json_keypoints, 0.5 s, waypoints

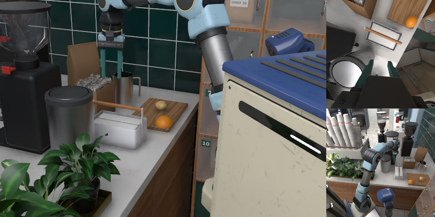R 316 -671 1217, 2 -4 -100, -88 47 -4, 42. Camera 687 459 1604, -41 -82 -40, -90 44 3
{"arm": {"points": [314.2, -666.4, 1336.7, 343.7, -685.7, 1218.0, 289.3, -656.8, 1215.7]}}

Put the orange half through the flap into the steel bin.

{"arm": {"points": [195.5, -701.8, 1272.5, 234.8, -742.7, 1157.4, 163.4, -687.1, 1149.2]}}
